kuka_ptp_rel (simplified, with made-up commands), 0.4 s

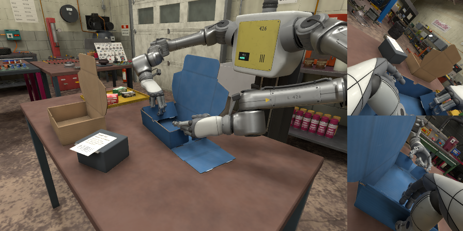R joints 58 53 -63 106 97 -52 -35, 598 -106 59, -1 6 -100, 2 100 6, 33, tips 14 24 134, 27 73 134, 8 73 135, -11 46 62. L joints 48 64 -72 115 137 9 20, 593 100 93, -2 -98 -21, -99 0 11, 46, tips 12 -8 133, 16 -94 135, 6 -47 80, -11 -43 71. Torso joints 701. Base. Camera 989 640 383, -50 -78 -38, -84 54 1

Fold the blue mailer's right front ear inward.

R: PTP_REL {A1 0.28, A2 -0.10, A3 -0.44, A4 0.56, A5 -1.20, A6 0.06, A7 1.13}
R: GRIP(66.7)
R: SET_thumb({thumb_x -2.5, thumb_y -12.6, thumb_z 0.2})
R: SET_index({index_x -1.0, index_y 9.1, index_z 0.3})
R: SET_middle({middle_x -1.9, middle_y 19.0, middle_z -0.9})
R: SET_ring({ring_x 0.1, ring_y -1.6, ring_z 5.5})
L: PTP_REL {A1 -1.85, A2 -1.05, A3 1.23, A4 -1.19, A5 -1.67, A6 -0.81, A7 0.23}
L: GRIP(45.5)
